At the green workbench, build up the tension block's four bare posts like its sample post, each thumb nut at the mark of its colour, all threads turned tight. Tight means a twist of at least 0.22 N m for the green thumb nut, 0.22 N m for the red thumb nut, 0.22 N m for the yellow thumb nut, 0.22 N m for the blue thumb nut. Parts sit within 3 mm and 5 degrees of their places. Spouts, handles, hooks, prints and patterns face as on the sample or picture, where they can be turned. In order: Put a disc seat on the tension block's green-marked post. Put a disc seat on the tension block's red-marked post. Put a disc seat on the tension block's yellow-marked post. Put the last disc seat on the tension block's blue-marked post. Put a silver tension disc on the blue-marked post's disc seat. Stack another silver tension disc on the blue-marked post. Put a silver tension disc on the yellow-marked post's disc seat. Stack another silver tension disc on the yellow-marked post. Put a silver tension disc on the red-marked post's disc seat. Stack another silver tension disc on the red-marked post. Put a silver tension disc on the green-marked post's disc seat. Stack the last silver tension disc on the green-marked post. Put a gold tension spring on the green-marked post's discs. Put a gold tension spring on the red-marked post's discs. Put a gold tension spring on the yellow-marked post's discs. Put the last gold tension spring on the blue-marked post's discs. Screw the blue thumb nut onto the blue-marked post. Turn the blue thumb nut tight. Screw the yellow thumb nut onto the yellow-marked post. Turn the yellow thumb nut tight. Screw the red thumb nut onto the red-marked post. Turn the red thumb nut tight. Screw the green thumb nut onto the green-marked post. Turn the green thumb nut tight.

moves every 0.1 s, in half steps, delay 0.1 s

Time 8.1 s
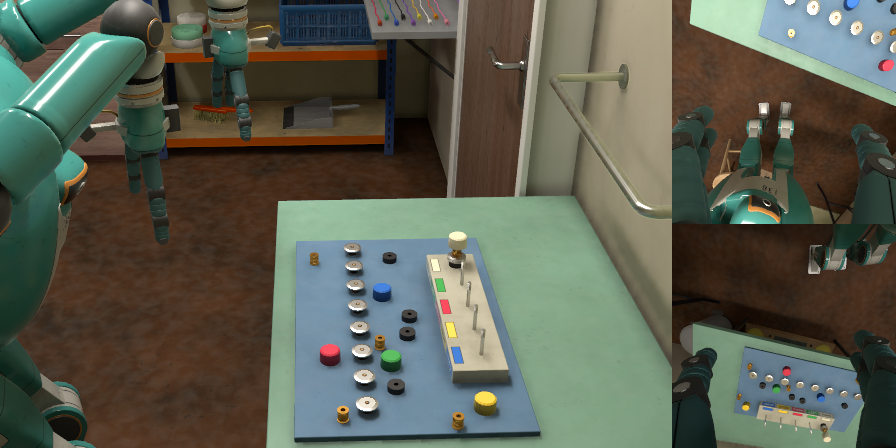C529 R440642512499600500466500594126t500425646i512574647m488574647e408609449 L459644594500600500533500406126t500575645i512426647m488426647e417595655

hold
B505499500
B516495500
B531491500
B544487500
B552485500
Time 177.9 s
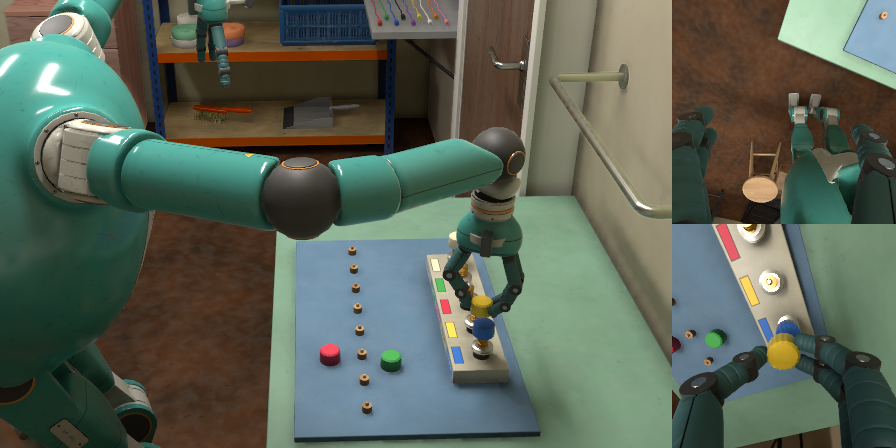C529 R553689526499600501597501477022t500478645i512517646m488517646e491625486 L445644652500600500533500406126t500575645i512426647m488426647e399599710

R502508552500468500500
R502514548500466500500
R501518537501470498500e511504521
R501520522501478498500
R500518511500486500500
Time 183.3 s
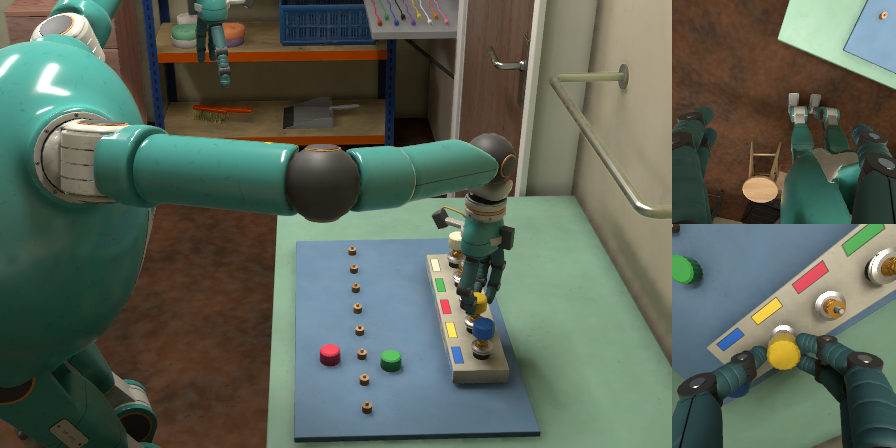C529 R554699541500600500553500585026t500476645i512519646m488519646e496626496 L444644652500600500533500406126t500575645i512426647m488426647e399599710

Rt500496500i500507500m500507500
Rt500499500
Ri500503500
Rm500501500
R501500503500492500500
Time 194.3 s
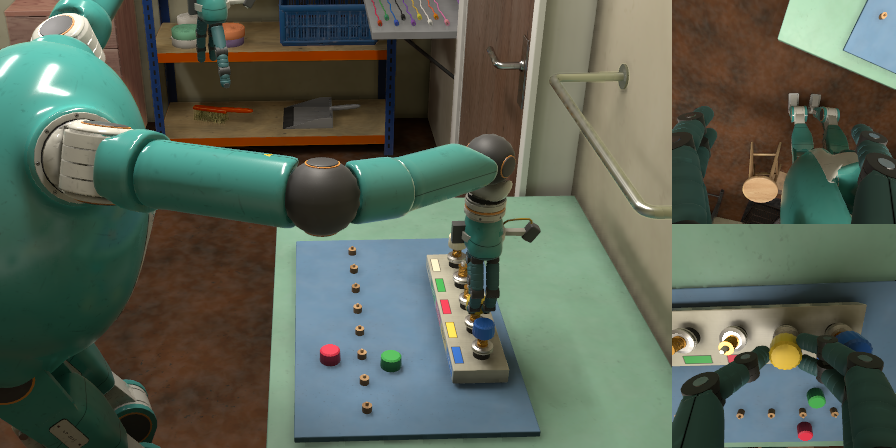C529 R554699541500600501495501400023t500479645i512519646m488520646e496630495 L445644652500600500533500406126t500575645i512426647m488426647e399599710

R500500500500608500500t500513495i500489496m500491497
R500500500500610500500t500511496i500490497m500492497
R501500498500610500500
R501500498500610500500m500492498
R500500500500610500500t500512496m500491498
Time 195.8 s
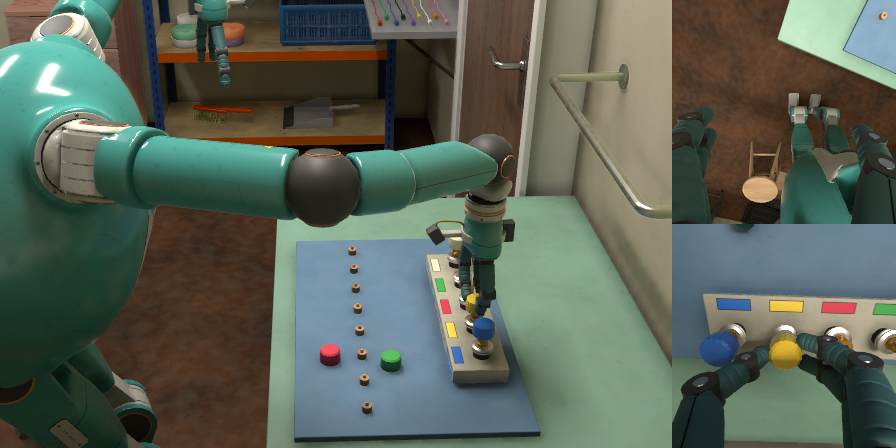C529 R554699541500600499498501600024t500479645i512520646m488520646e496627496 L445644652500600500533500406126t500575645i512426647m488426647e399599710

R499500502500602500500t500499500i500501500m500501500
R500500500500564500500t500498500i500502500m500502500
R500500500t500497500i500503500m500503500
R500500500500504500500t500497500i500504500m500504500
Rm500503500
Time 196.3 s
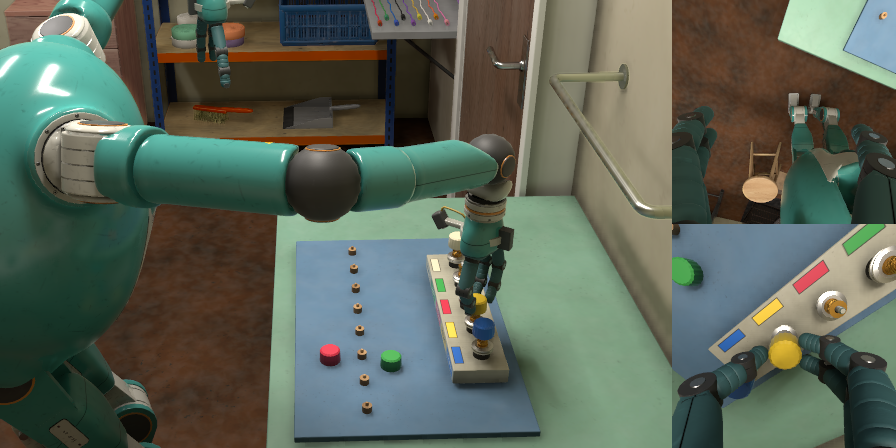C529 R554699541500600500554500584030t500476645i512522647m488523646e496626496 L445644652500600500533500406126t500575645i512426647m488426647e399599710

Rt500498500i500503500
R500500500500492500500m500501500
R500500500500454500500t500499500m500501500
R500500500500412500500
R501500498500394500500
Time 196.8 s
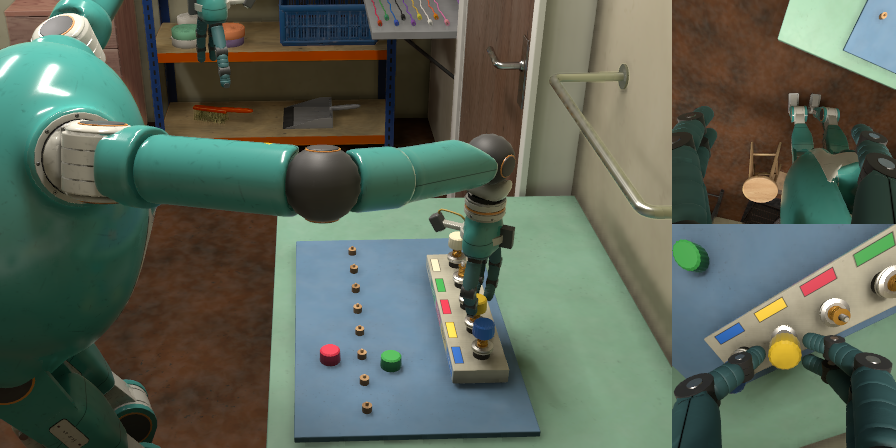C529 R554699541500600500533500595035t500473645i512526647m488525646e496626496 L445644652500600500533500406126t500575645i512426647m488426647e399599710

R501500498500392500500
R502500501500390500500
R502500501500392500500
R502500501500392500500e498498499
R500500500500390500500
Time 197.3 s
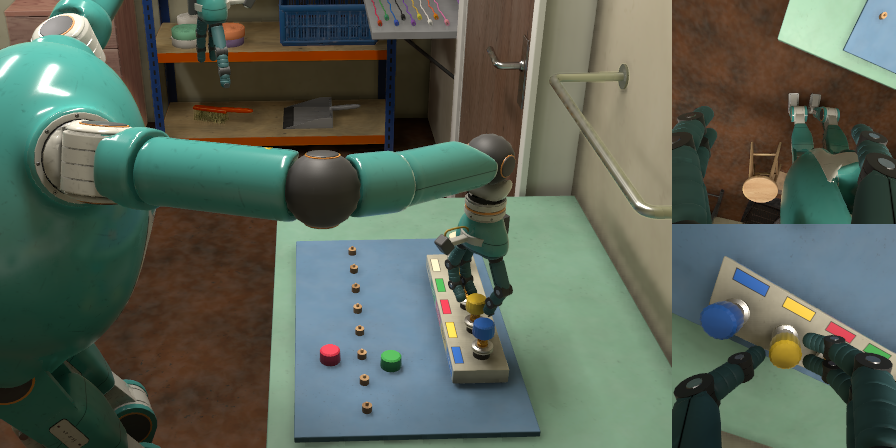C529 R554698541500600500437500577035t500473645i512526647m488526646e496628495 L445644652500600500533500406126t500575645i512426647m488426647e399599710

R499500502500390500500
R499502502500390500500
R502500501500390500500
R500500500500392500500
R499500502500392500500
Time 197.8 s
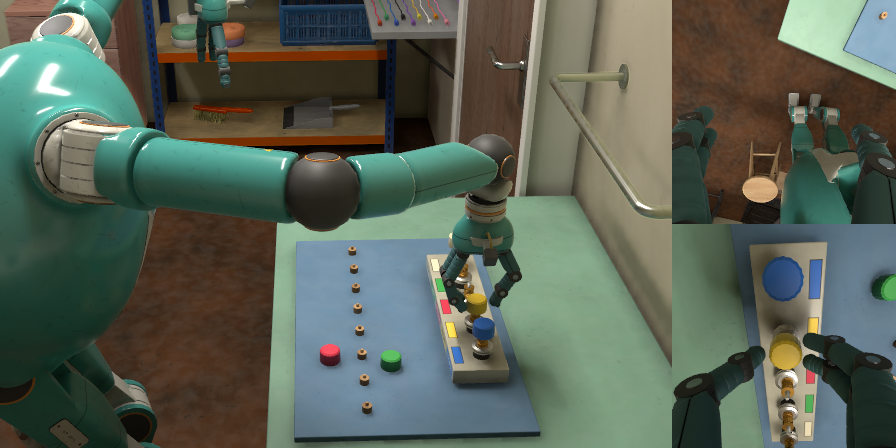C529 R554699541501600501401501485035t500473645i512526647m488526646e496628495 L445644652500600500533500406126t500575645i512426647m488426647e399599710

R499500502500390500500
R499500502500390500500e500498500
R498500499500392500500
R498500499500390500500
R500500500500390500500
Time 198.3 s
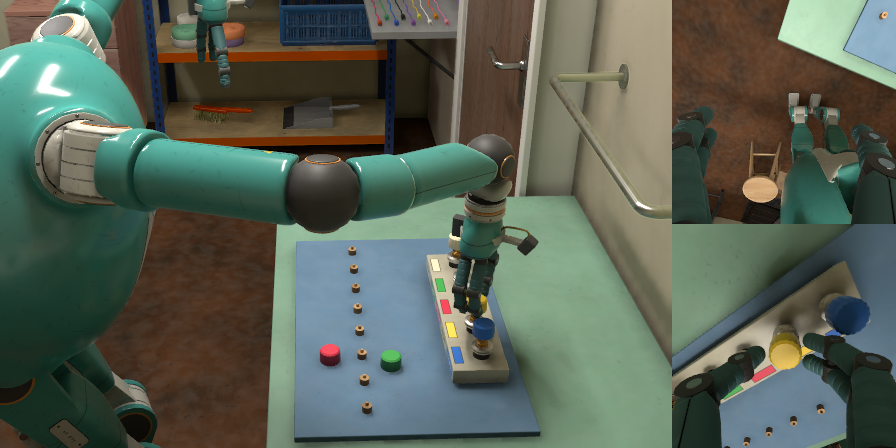C529 R554699541500600501461501408035t500473645i512526647m488526646e496629495 L445644652500600500533500406126t500575645i512426647m488426647e399599710

R499500502500390500500
R498500499500390500500
R498500499500390500500
R498500499500392500500
R498500499500390500500e498496499
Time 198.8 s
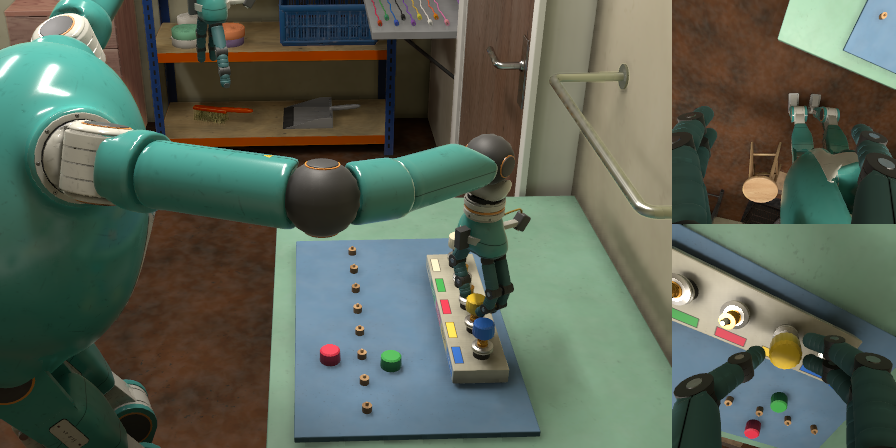C529 R554698541500600501560501420035t500473645i512526647m488526646e496630495 L445644652500600500533500406126t500575645i512426647m488426647e399599710

R499500497502390501500
R501500498502392501500
R499504497500392500500
R501500498500390500500t500504499i500497499m500497499
R501498498500398500500t500503500i500497500m500497500
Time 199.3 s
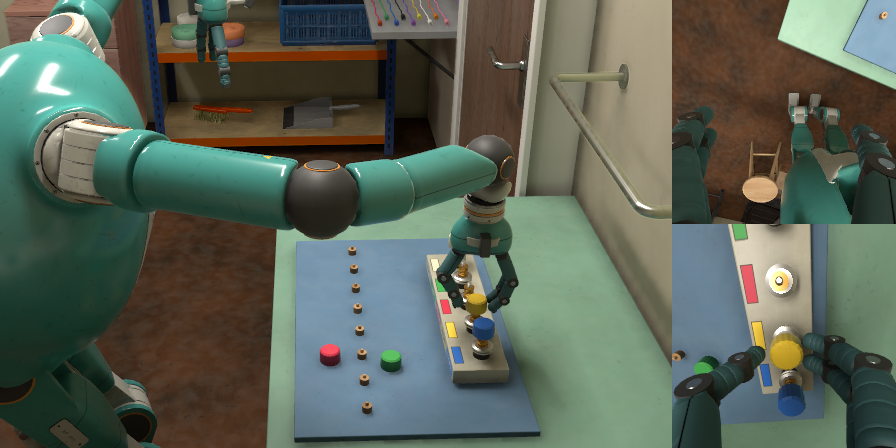C529 R553699541499600501600501509035t500473645i512526647m488526646e496631494 L445644652500600500533500406126t500575645i512426647m488426647e399599710

R500500500500438500500t500504500i500495500m500496500
R500500500500490500500t500504501m500497501
R499500502500546500500t500504500i500495500m500496500
R499500502500588500500t500505500i500501500m500499500
R500500500500608500500t500512496i500491497m500491497e500492500
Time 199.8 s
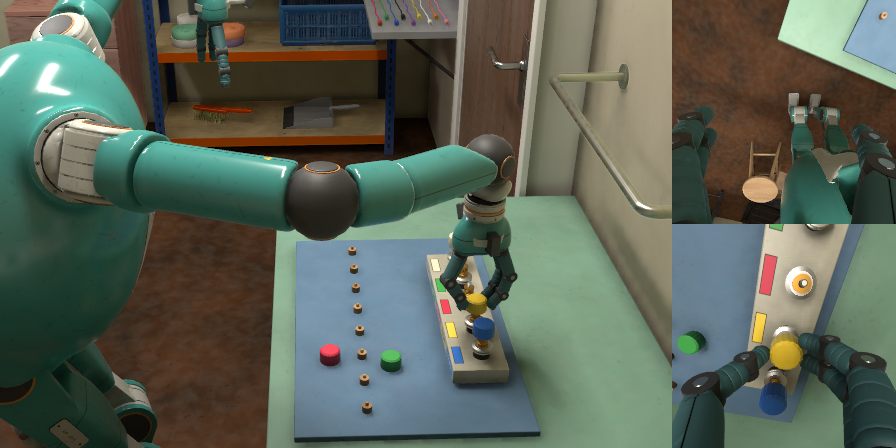C529 R553699541499600501598501522026t500478646i512521647m488522647e496631494 L445644652500600500533500406126t500575645i512426647m488426647e399599710

R500500500500610500500t500523489i500481493m500481493
R502500501500610500500t500532482i500473489m500473489
R502500501500610500500
R502498501500610500500t500531483i500474489m500474489
R501498498500608500500
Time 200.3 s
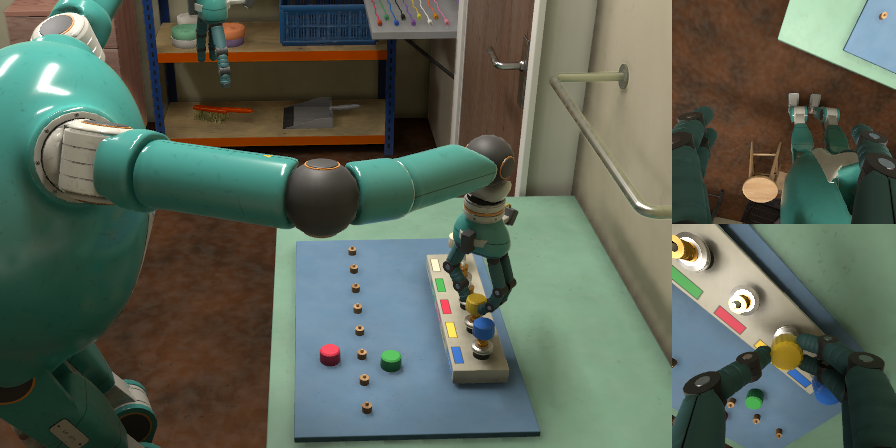C529 R554699542500600501569501428021t500481645i512520646m488520646e496630495 L445644652500600500533500406126t500575645i512426647m488426647e399599710

R501498498500610500500
R501498498499610502500e501490503
R501498498499612502500
R501498498500612500500
R501498498500610500500
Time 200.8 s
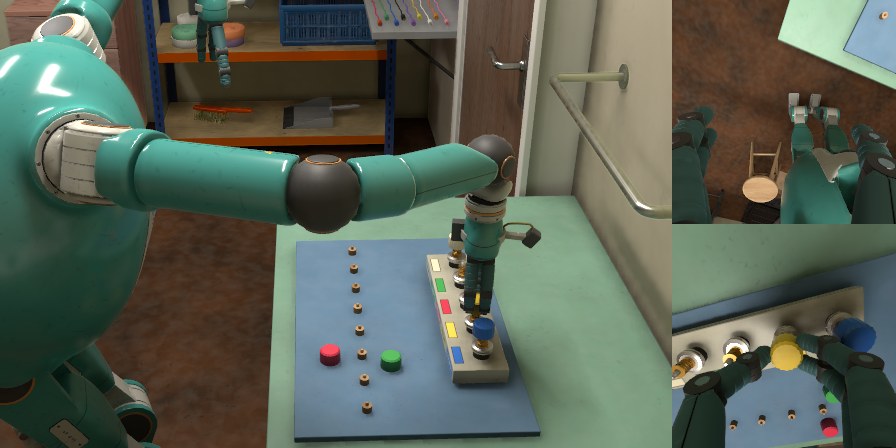C529 R554699542500600501474501404021t500481645i512519646m488520646e496629495 L445644652500600500533500406126t500575645i512426647m488426647e399599710

R499498497500610500500
R498498499500612500500
R498498499500610500500
R498498499500610500500
R498498499500604500500e499490502
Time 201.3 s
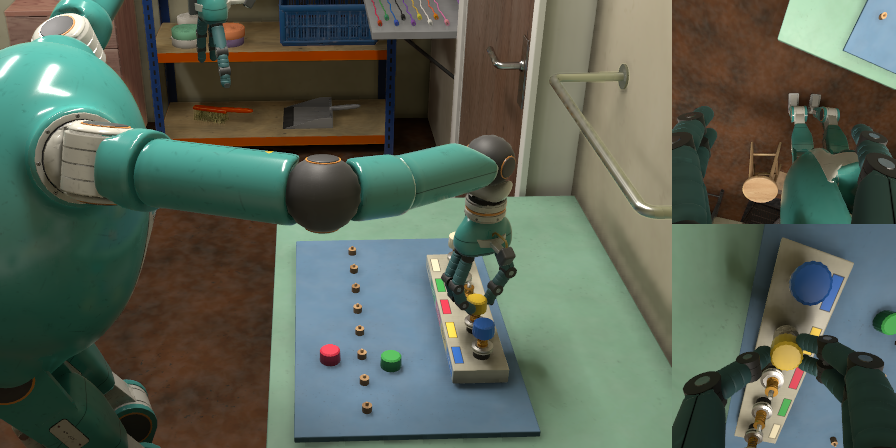C529 R554699541501600500404501472021t500481645i512519646m488520646e496629495 L445644652500600500533500406126t500575645i512426647m488426647e399599710

R498498499500566500500
R497498501502526501500
hold
R497498501500502500500
Rt500525488i500481493m500480493
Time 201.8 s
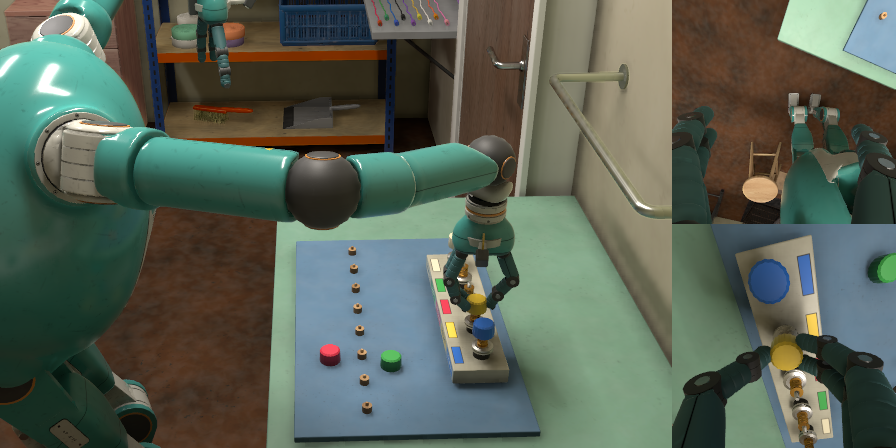C529 R554699541501600501401500512021t500481645i512519646m488520646e496628495 L445644652500600500533500406126t500575645i512426647m488426647e399599710

Rt500509497i500493498m500493498
Rt500499500i500501500m500501500
Rt500498500i500502500m500502500
Rt500498500i500504500m500503500
Rt500497500i500504500m500504500
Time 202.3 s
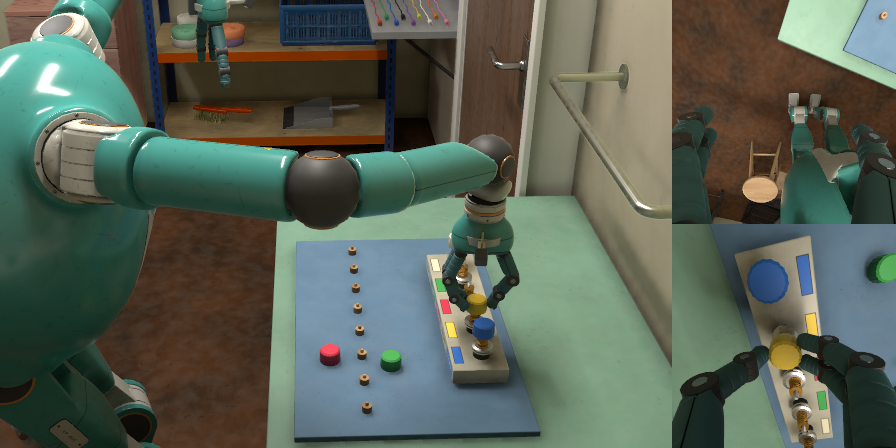C529 R554699541501600500401501512026t500478645i512521646m488522646e496628495 L445644652500600500533500406126t500575645i512426647m488426647e399599710

Rm500503500
Rt500498499i500502500
Rt500498500i500502500
Rm500501500
R502500501500492500500
R502500501500456500500t500499500i500501500
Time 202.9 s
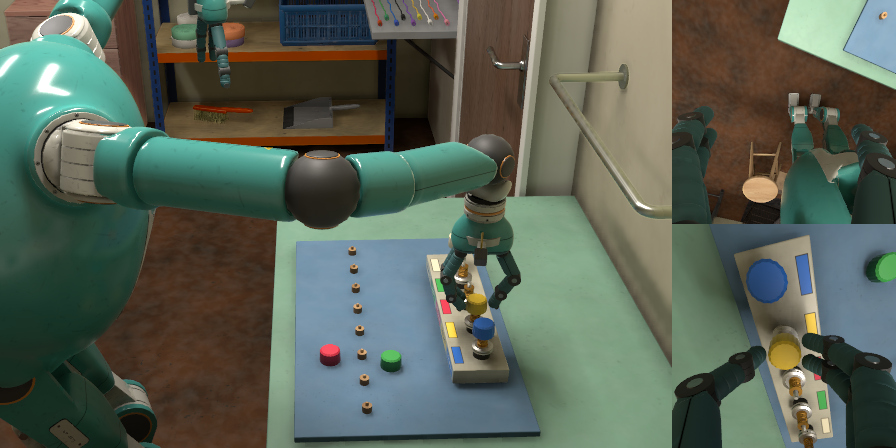C529 R554699541501600500401501512034t500474645i512525646m488525646e496628495 L445644652500600500533500406126t500575645i512426647m488426647e399599710

R499500502500416500500
R499498502500398500500t500499500
R499496502500394500500
R500498500500396500500
R498498499500394500500
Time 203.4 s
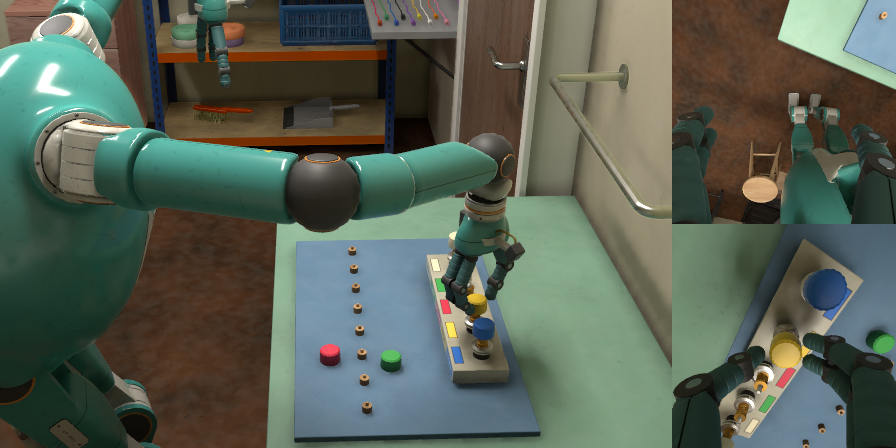C529 R554698541501600501423501436035t500473645i512526646m488525646e496629495 L445644652500600500533500406126t500575645i512426647m488426647e399599710

R497498501500394500500
R499498502500402500500
R500500500500438500500
R500500500500478500500
hold
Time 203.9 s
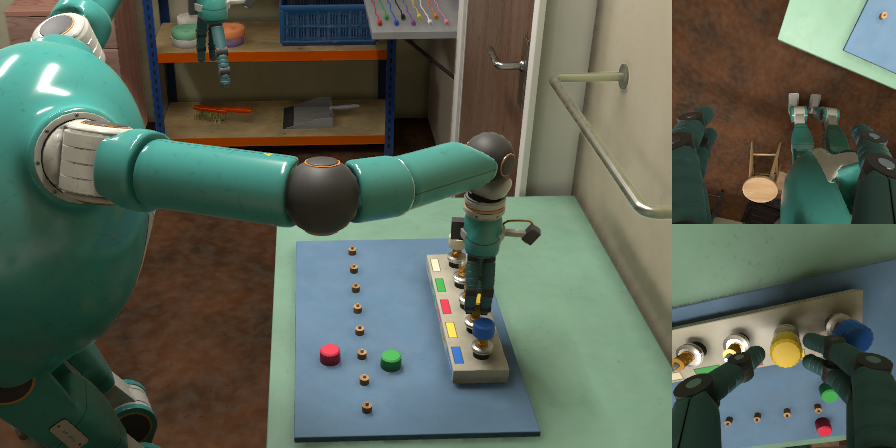C529 R554698541500600501490501401035t500473645i512526646m488525646e496630495 L445644652500600500533500406126t500575645i512426647m488426647e399599710

R500498500
hold
hold
R500490500
R498482499
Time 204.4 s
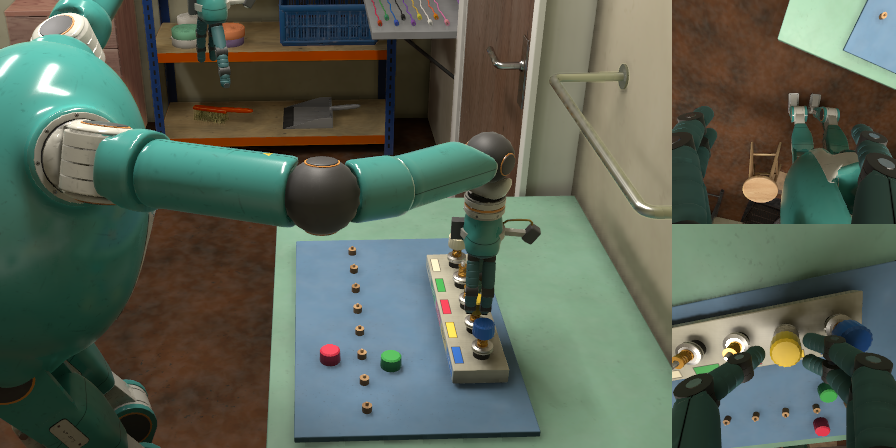C529 R554698541500600501490501401035t500473645i512526646m488525646e496630495 L445644652500600500533500406126t500575645i512426647m488426647e399599710

R486480497500492500500e492480486
R470484495500484500500
R448492491500476500500
R432502488500470500500
R422512486500468500500
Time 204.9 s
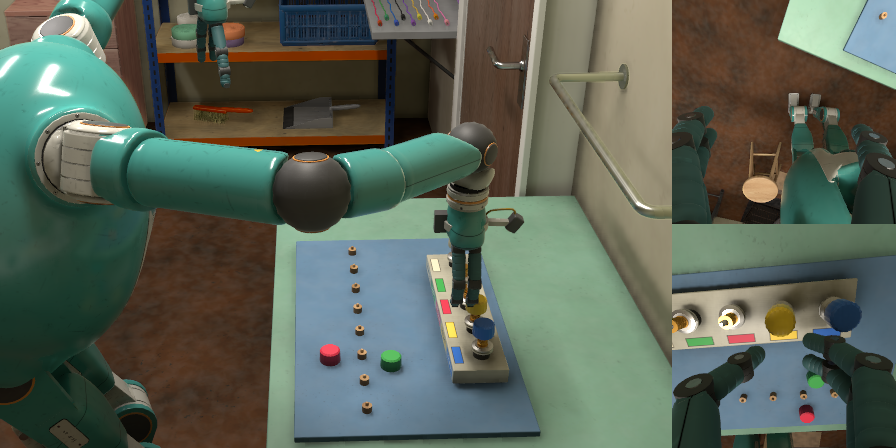C529 R545694540500600501504501400035t500473645i512526646m488525646e493626489 L445644652500600500533500406126t500575645i512426647m488426647e399599710

R420514485502466501500
R418518485501466503500
R418520485499466502500
R420524485499466502500
R420524485500466500500
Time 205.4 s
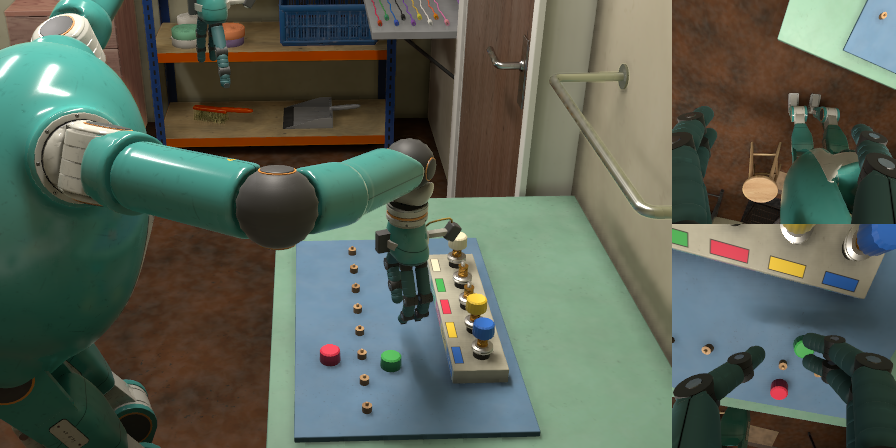C529 R523698536500600501535501406035t500473645i512526646m488525646e484623476 L445644652500600500533500406126t500575645i512426647m488426647e399599710

R420526485500466500500
R422526486499468502500
R426528487499466502500
R436526489502468501500
R454522491501474503500
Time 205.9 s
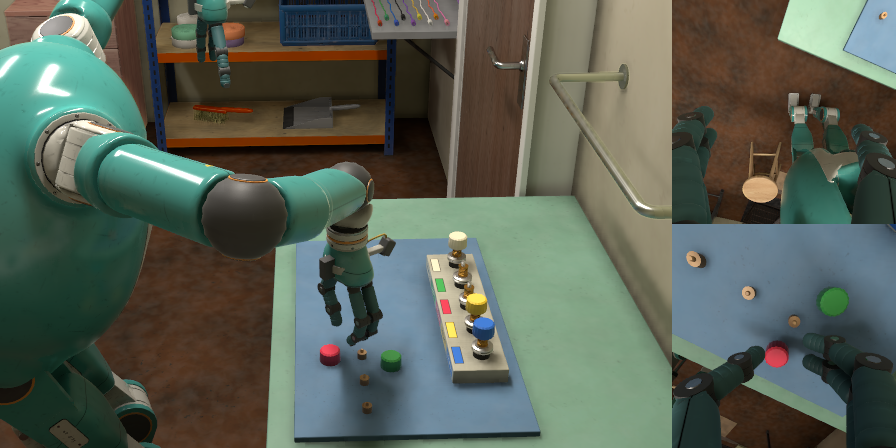C529 R501705532500600501563501422035t500473645i512526646m488525646e476622467 L445644652500600500533500406126t500575645i512426647m488426647e399599710

R472518494499480502500
R488512498
hold
hold
hold
R502508501
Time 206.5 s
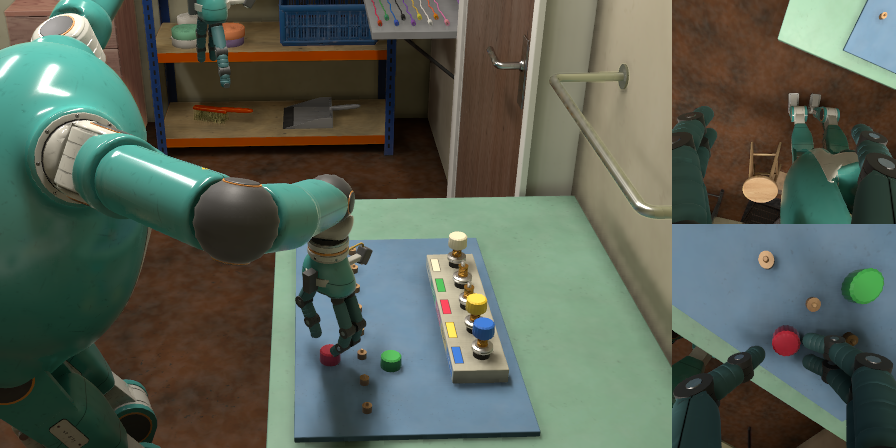C529 R496709531499600501572502430035t500473645i512526646m488525646e474622465 L445644652500600500533500406126t500575645i512426647m488426647e399599710

R502518501e507500503
R502522501
R502520501t500503500i500497500m500498500
R500518500t500504499m500497499
R500512500t500502500m500498500
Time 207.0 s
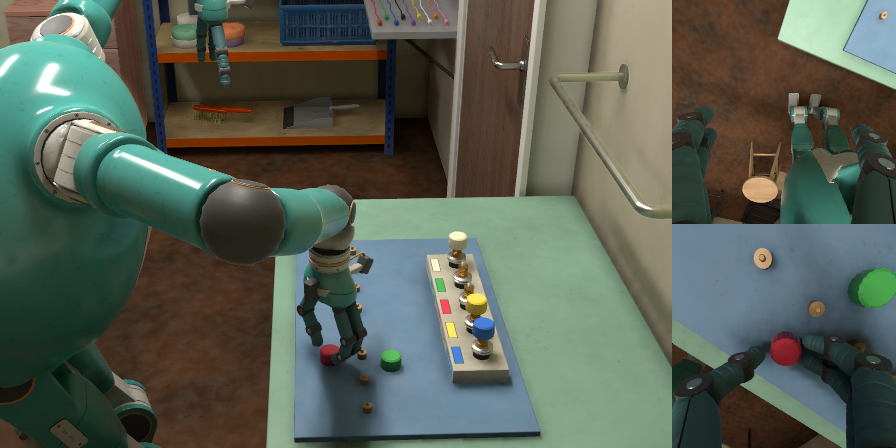C529 R496713531499600501572502430033t500474645i512525646m488525646e475623466 L445644652500600500533500406126t500575645i512426647m488426647e399599710

R500508500t500505499i500496499m500496499
Rt500500501i500500501m500500501
R500500500t500504499i500497499m500497499
Rt500498501i500497501m500502501
Ri500495500
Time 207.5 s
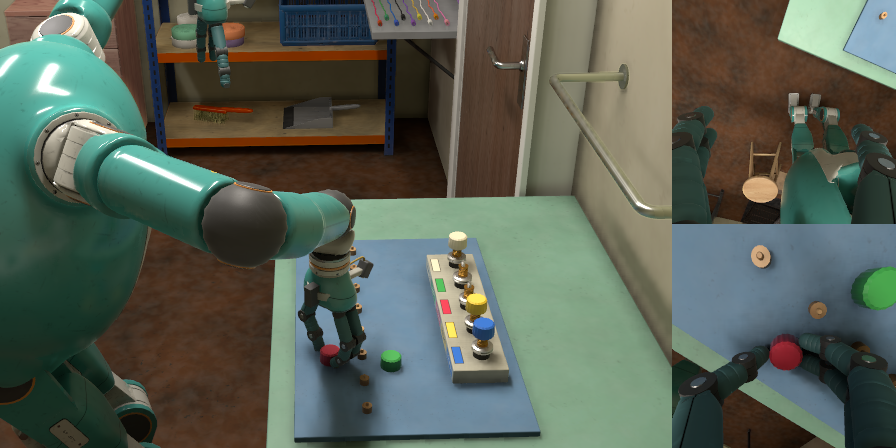C529 R496715531499600501572502430027t500478645i512522646m488522646e476624467 L445644652500600500533500406126t500575645i512426647m488426647e399599710

Rt500500501i500501500m500501500
Rt500506498i500497499m500496499
Rt500509497i500497498m500494498
Ri500495499
R500498500t500507498i500493498m500494499
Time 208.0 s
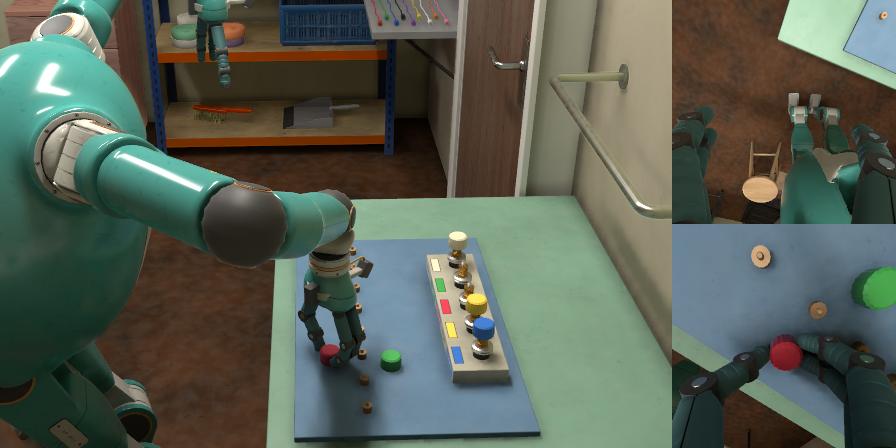C529 R496715531499600501572502430025t500479645i512520646m488522646e476624467 L445644652500600500533500406126t500575645i512426647m488426647e399599710

R500490500t500509498i500492498m500492499
R502480501500498500500t500511497i500491497m500491498
R509474503500492500500
R520472510500486500500t500511496i500490497m500491497
R536470518500478500500
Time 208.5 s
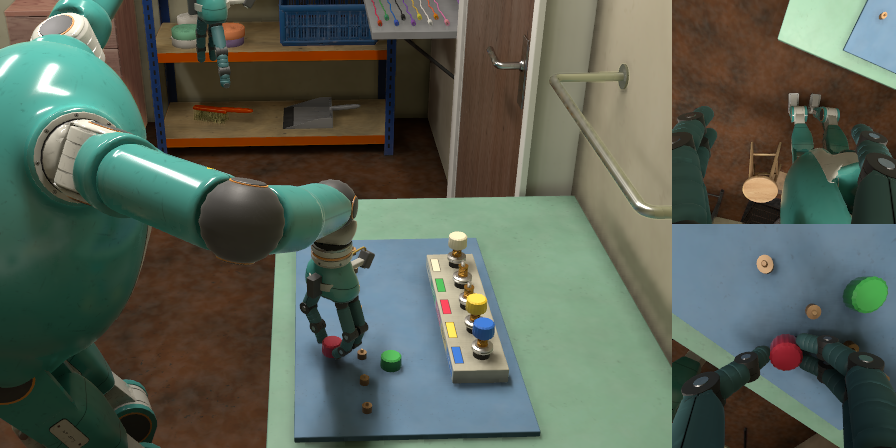C529 R498710532499600501574502433024t500479645i512519646m488521646e475623466 L444644652500600500533500406126t500575645i512426647m488426647e399599710

R553468524500470500500i500491497
R560470529500466500500
R564474530500468500500
R565476531500468500500
R566476529500468500500
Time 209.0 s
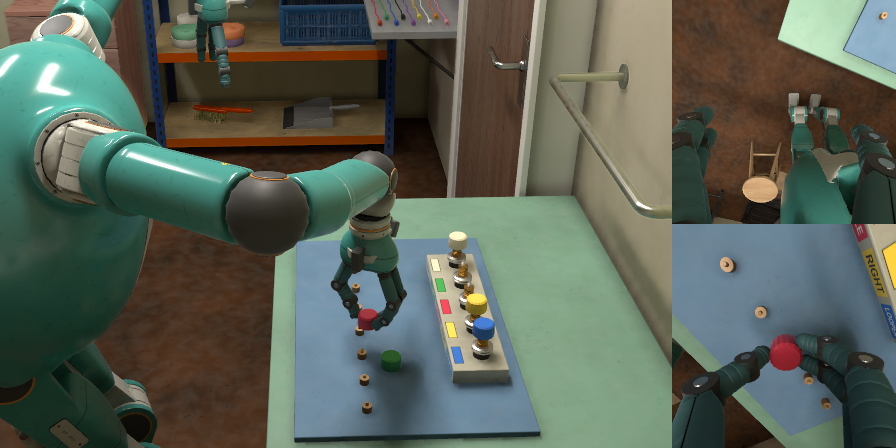C529 R513702539499600501590502457024t500479645i512519646m488521646e481624473 L445644652500600500533500406126t500575645i512426647m488426647e399599710

R566478529500468500500e533502542
R567480531501466498500
R569480532501466498500
R567482531498468499500
R567482531498468499500
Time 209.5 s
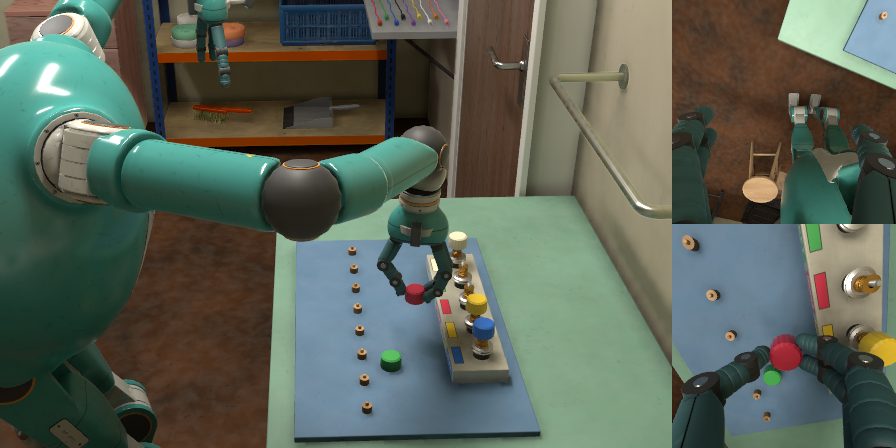C529 R532697547499600501599501486024t500479645i512519646m488521646e491626484 L445644652500600500533500406126t500575645i512426647m488426647e399599710

R565482531501466498500
R564486530501466498500
R562490527501468498500
R549496523500474500500t500512496i500491497m500490497
R536502518500482500500t500511496
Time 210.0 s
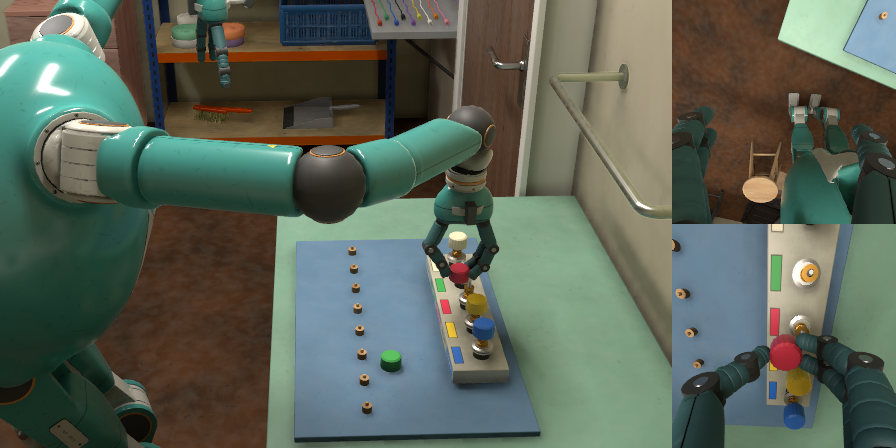C529 R549693555499600501599501517024t500479645i512519646m488521646e498628500 L445644652500600500533500406126t500575645i512426647m488426647e399599710

R518508509499490497500
R506510502
hold
R501502498
hold
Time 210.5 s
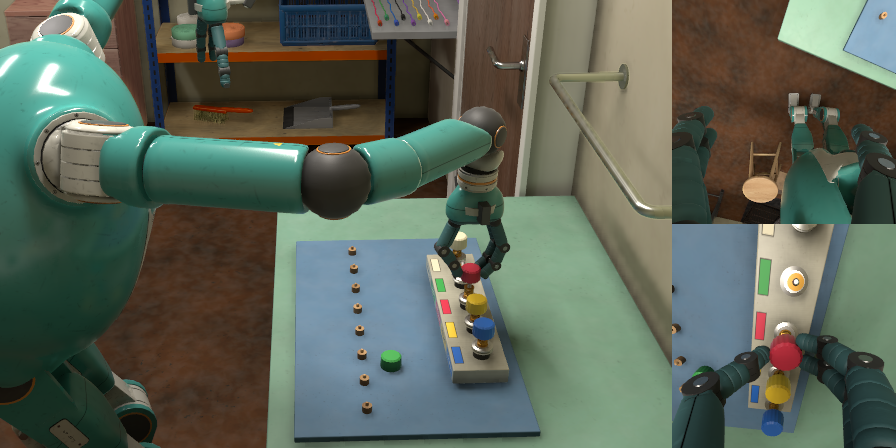C529 R553695557500600500597500523024t500479645i512519646m488521646e500630505 L445644652500600500533500406126t500575645i512426647m488426647e399599710

hold
R500504500
R499508502
R499512502
R500514500
R500512500
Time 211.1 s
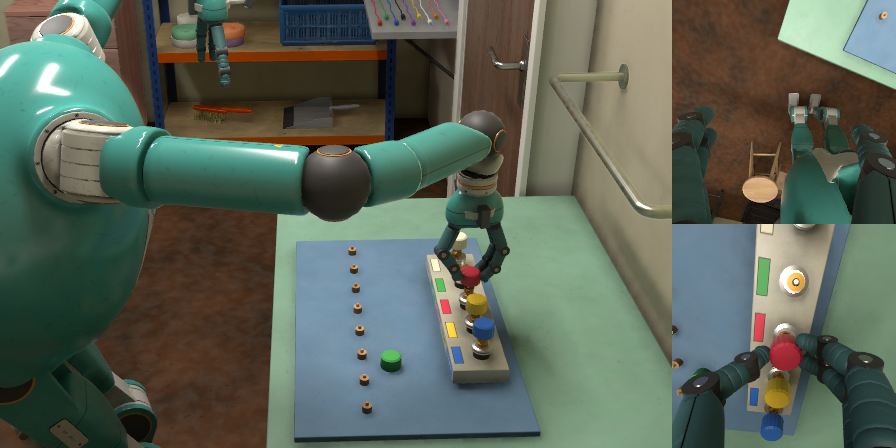C529 R553697557500600500597500523024t500479645i512519646m488521646e500631505 L445644652500600500533500406126t500575645i512426647m488426647e399599710

R500510500502508501500
R500506500500546500500
R500502500500588500500t500512496m500490497
R502502501500606500500t500514495i500490497m500489496e501492503
R503502499500610500500t500515495i500488497m500487496
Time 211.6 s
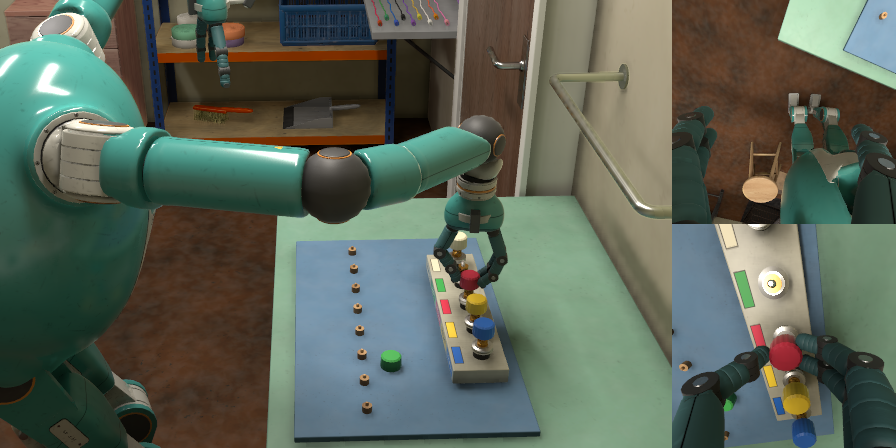C529 R553698557500600501598500479024t500479645i512519646m488521646e500632506 L445644652500600500533500406126t500575645i512426647m488426647e399599710

R501502498500610500500t500516494i500488496
R501502498502610501500m500487496
R501502498502612501500
R501502498500610500500
R501502498499610502500
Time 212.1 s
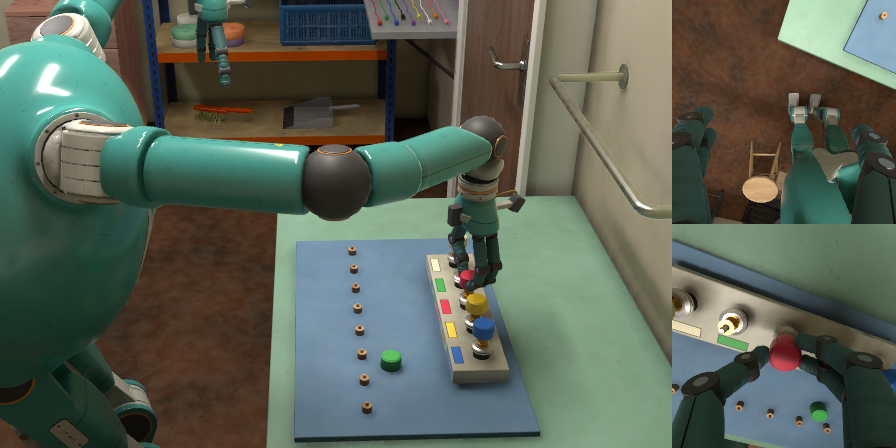C529 R554698557500600501532501405023t500479645i512518646m488520646e500631506 L445644652500600500533500406126t500575645i512426647m488426647e399599710

R501502498499612502500
R501502498500612500500e500492500
R501502498500610500500
R501502498500610500500
R500502500500610500500
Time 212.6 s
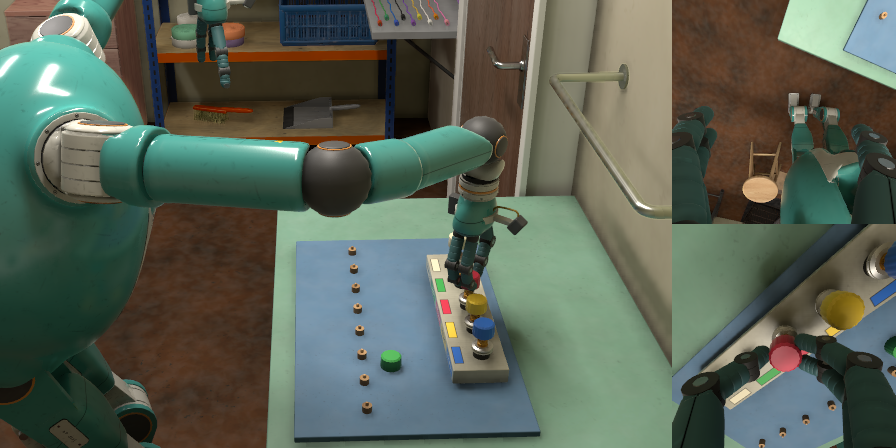C529 R554698557500600501435501424023t500479645i512518646m488520646e500630506 L444644652500600500533500406126t500575645i512426647m488426647e399599710

R498502499500612500500
R500502500500610500500
R500502500500610500500
R500502500500610500500
R500502500500610500500e499490502
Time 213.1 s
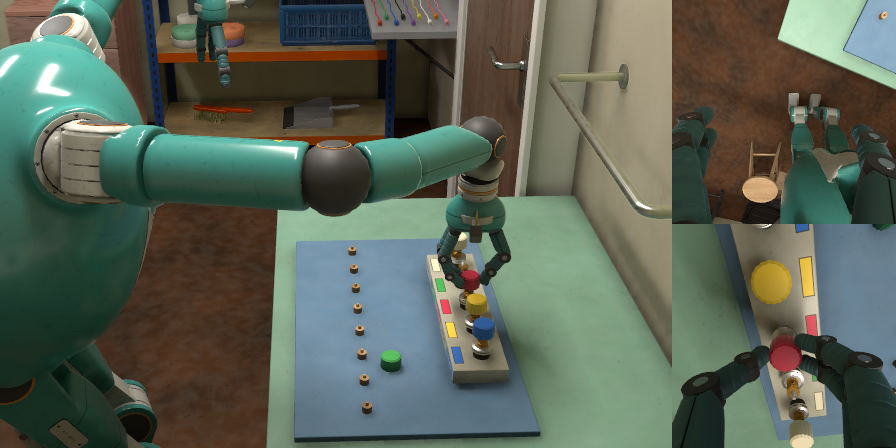C529 R554698557500600500402500518023t500479645i512518646m488520646e500629506 L444644652500600500533500406126t500575645i512426647m488426647e399599710

R500502500500612500500
R500502500500612500500
R500502500500610500500
R500502500500610500500
R500502500500612500500
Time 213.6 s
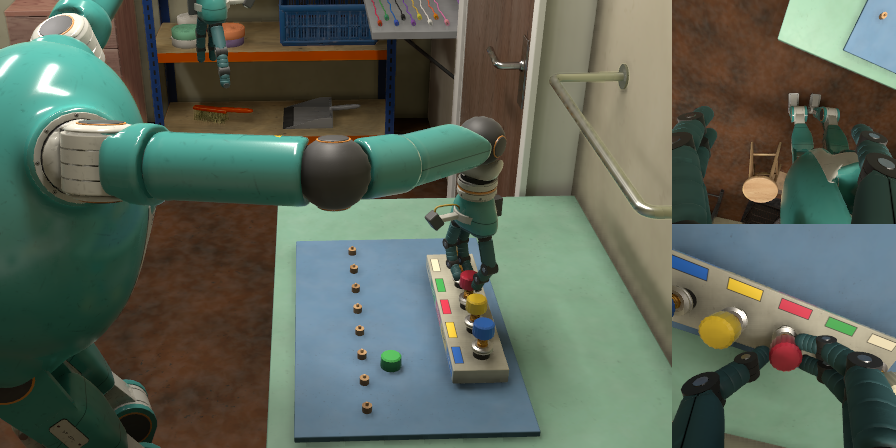C529 R553698557500600500466500594023t500479645i512518646m488520646e500628506 L444644652500600500533500406126t500575645i512426647m488426647e399599710

R500502500500612500500
R500502500500602500500
R502502501500564500500
hold
R501502498500504500500
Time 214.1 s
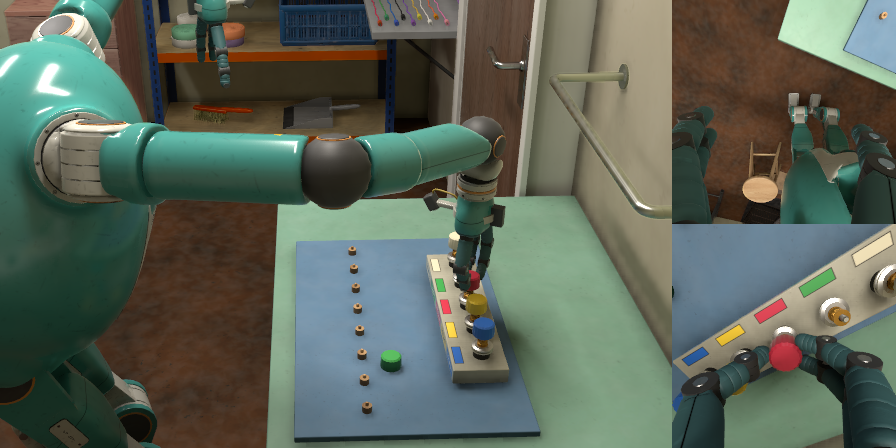C529 R553698557500600500544500590023t500479645i512518646m488520646e500627506 L444644652500600500533500406126t500575645i512426647m488426647e399599710

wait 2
Rt500512496i500492498m500490497
Rt500504499i500497499m500496499
Rt500499500i500501500m500501500
Rt500498500i500502500m500502500
Rt500497500i500503500m500503500
Rt500496500i500503500m500503500
Rt500497500i500503500m500503500
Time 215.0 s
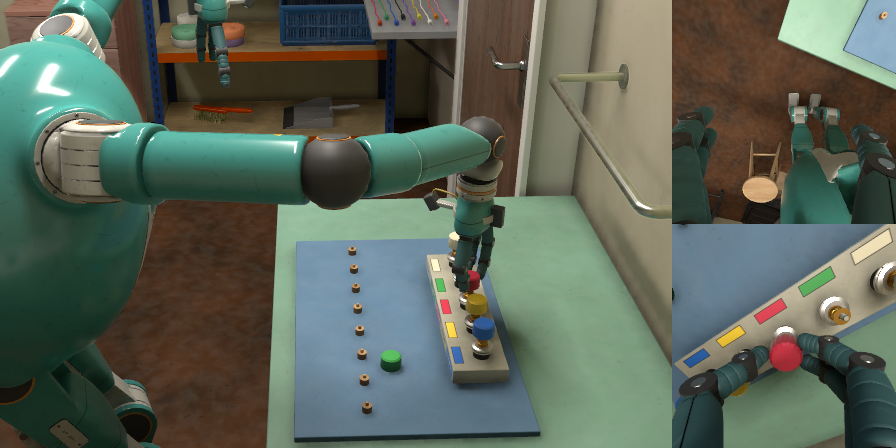C529 R553699557500600500545500589028t500477645i512521646m488523646e500627506 L444644652500600500533500406126t500575645i512426647m488426647e399599710

R502500501m500501500
R502498501500492500500
R501498503500454500500m500499500
R502500501500414500500i500502500m500500501
R500502500500396500500t500499500m500501500e500498500
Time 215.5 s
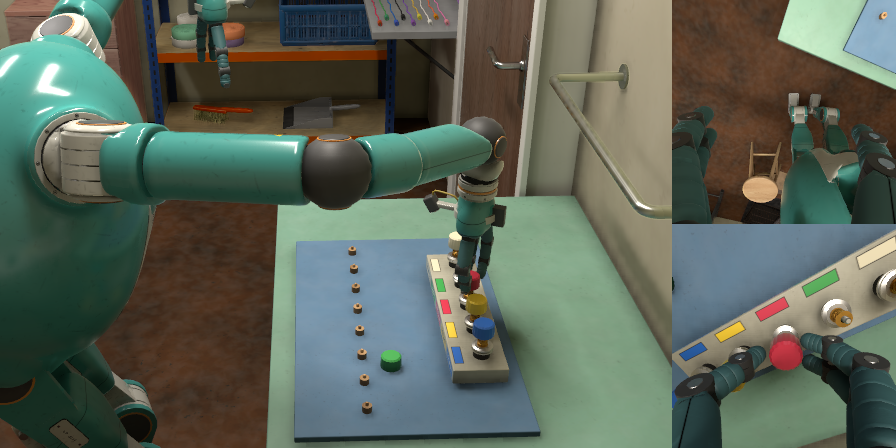C529 R553698557500600500531500595033t500474645i512524646m488525646e500627506 L445644652500600500533500406126t500575645i512426647m488426647e399599710

R500500500500392500500m500501500
R502498501500390500500
R502500501500390500500i500501500
R502500501500392500500
R500500500500392500500
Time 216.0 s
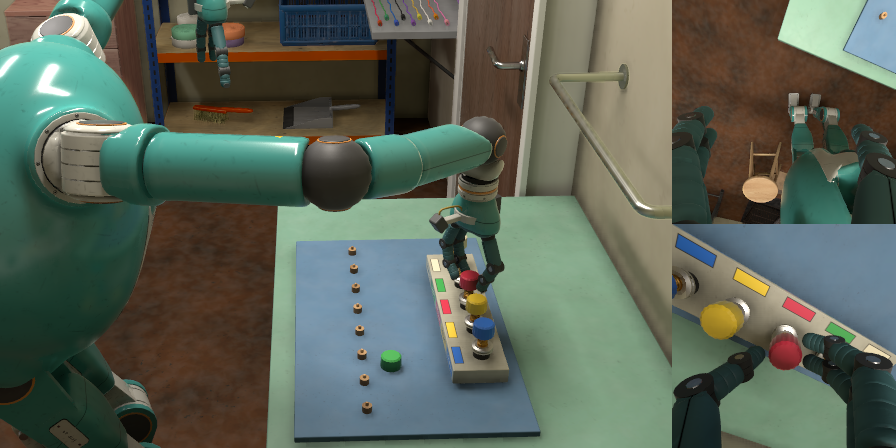C529 R554699557500600500436500577035t500473645i512525646m488526646e500628506 L445644652500600500533500406126t500575645i512426647m488426647e399599710

R500502500500392500500
R500500500500390500500
R501500503500390500500
R499500502500392500500
R499500502500392500500e498498499
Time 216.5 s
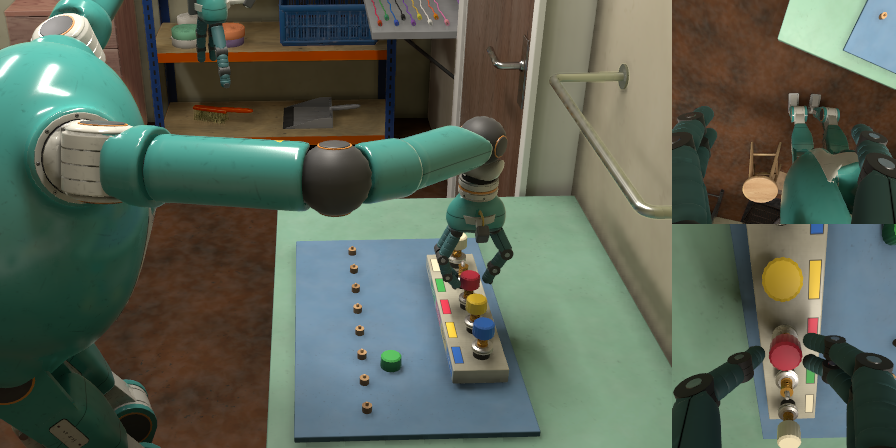C529 R554699557500600500401500485036t500473645i512526646m488526646e500630506 L445644652500600500533500406126t500575645i512426647m488426647e399599710

R500500500501392498500
R500500500501390498500
R498502499500390500500
R500500500500390500500
R500500500500392500500
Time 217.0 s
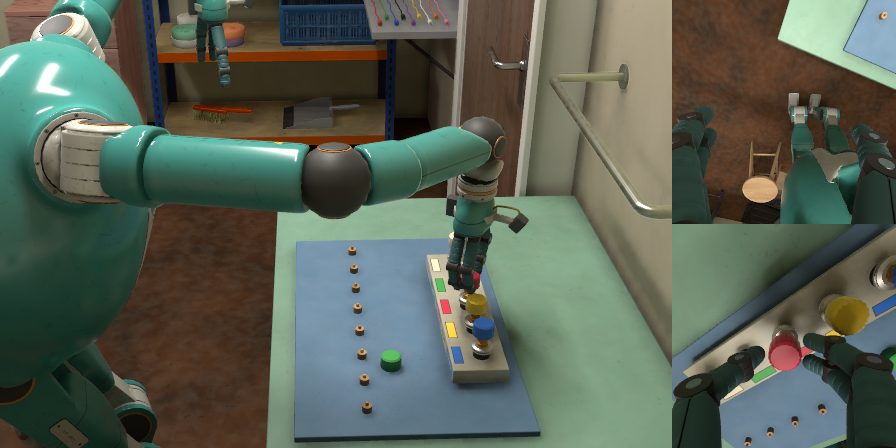C529 R553699557501600501462501408036t500473645i512526646m488526646e500630506 L445644652500600500533500406126t500575645i512426647m488426647e399599710

R497498501500390500500
R497500501500390500500
R498500499500392500500
R499500497500392500500
R501500498500390500500e500496500
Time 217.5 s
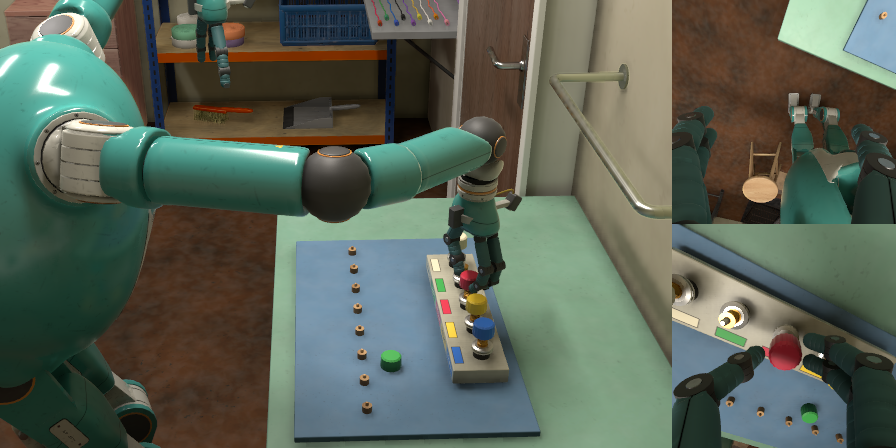C529 R553698557500600501559501419036t500473645i512526646m488526646e500631505 L445644652500600500533500406126t500575645i512426647m488426647e399599710

R501500498500392500500
R500500500500392500500
R499500497500392500500
R499500497500390500500t500505499i500497500m500497500
R501500498500398500500t500503500
